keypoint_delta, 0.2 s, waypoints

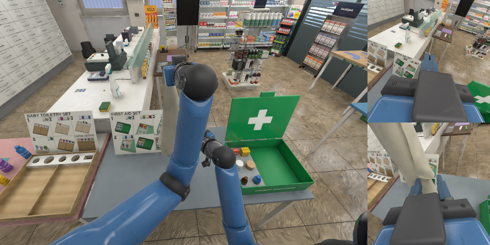R 27 484 461, -47 32 82, 87 0 49, 40. L -41 206 484, -33 26 91, 94 0 34, 2. Base. Camera 1649, 0 68 73, 100 0 0

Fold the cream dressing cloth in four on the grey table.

R492504513 L500500501495500498504500501 B500500500
